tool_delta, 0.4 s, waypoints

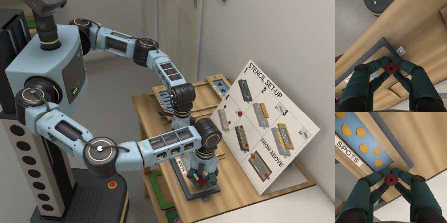R 115 898 704, 0 100 0, 94 0 -34, 3, tips 19 -9 131, 19 10 132, -19 15 131, -19 -12 131. L 51 898 893, 0 100 0, 38 0 93, 5, tips 19 8 131, 19 -12 131, -19 -11 131, -19 13 131. Base. Camera 952, 0 65 76, 100 0 0

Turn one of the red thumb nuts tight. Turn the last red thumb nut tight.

R500500501500500620497t500506498i500492496m500494498r500507498 L500500500500500619495t499492496i500516494m500514494r500484494 B500500500
